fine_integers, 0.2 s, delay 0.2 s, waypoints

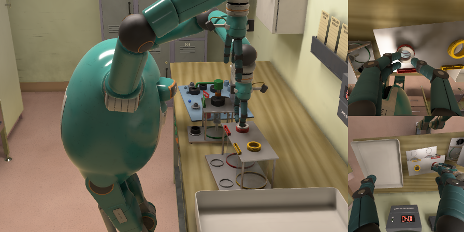R 342 -352 450, 0 0 -100, 0 100 0, 126, tips 0 -75 146, 12 74 147, -12 74 147. L 414 -145 181, 0 -1 -100, -3 -100 1, 20, tips 0 19 146, 12 -18 147, -12 -17 147. Base. Camera 128 -1537 868, 3 90 -43, 100 -4 0
34168,-35158,44970,-12,31416,-13,12610,0,-7489,14559,1151,7362,14674,-1151,7363,14674,41413,-14530,18064,31318,-425,47,1966,0,1891,14551,1152,-1821,14685,-1152,-1748,14654,0,0,0

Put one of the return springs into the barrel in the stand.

34207,-35169,44997,-7,31408,3,12610,0,-7487,14560,1152,7360,14675,-1151,7360,14675,41661,-14157,18964,31323,-295,150,2103,0,2100,14551,1151,-2014,14687,-1151,-1961,14660,38,-44,-1
